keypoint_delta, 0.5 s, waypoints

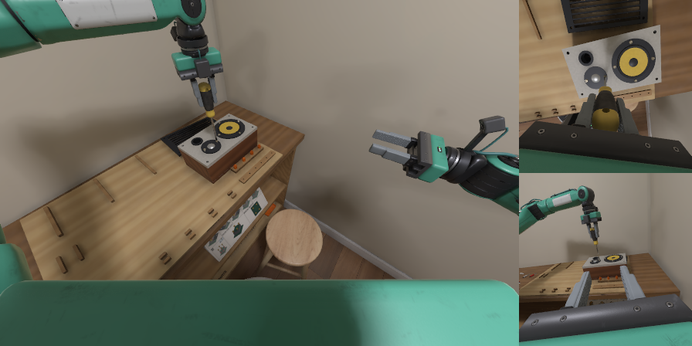R 281 271 318, -87 0 50, 50 0 87, 48. L -156 260 495, 0 100 0, 87 0 50, 32. Base. Head 0 50. Camera 539, 0 77 63, 100 0 0

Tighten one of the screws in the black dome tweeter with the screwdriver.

R500500500 L500502500461500494539500509 B500500500
